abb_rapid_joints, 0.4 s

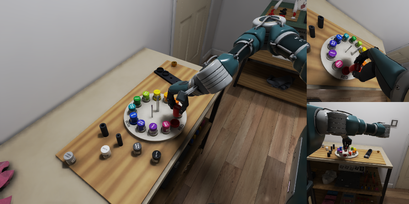R joints 80 55 -93 138 42 -93 99, 433 -136 119, 0 0 -100, 96 -27 0, 22, tips 15 26 124, 24 63 125, 6 64 125, -10 43 56, -22 42 51. Torso joints 692. Base. Camera 233 289 609, 42 -57 -71, -82 -58 -1
MoveAbsJ [80.1,55.4,-92.5,137.8,41.7,-93.0,98.6], vmax, fine, tool0;
g_MoveTo 22.3;
Set_thumb [14.7,26.2,124.3];
Set_index [24.1,63.2,125.5];
Set_middle [6.1,63.9,125.2];
Set_ring [-9.7,43.3,55.6];
Set_little [-21.9,41.6,50.7];
Set_torso [692.1];
Set_base [0.0,0.0,0.0];

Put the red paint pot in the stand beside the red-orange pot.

MoveAbsJ [76.8,53.5,-96.9,135.9,35.6,-90.8,101.5], vmax, fine, tool0;
g_MoveTo 7.4;
Set_thumb [17.7,52.7,115.3];
Set_index [22.1,49.2,121.5];
Set_middle [6.1,51.9,120.2];
Set_ring [-9.8,43.5,55.5];
Set_little [-21.4,41.4,51.0];
Set_base [-0.1,-0.1,0.0];
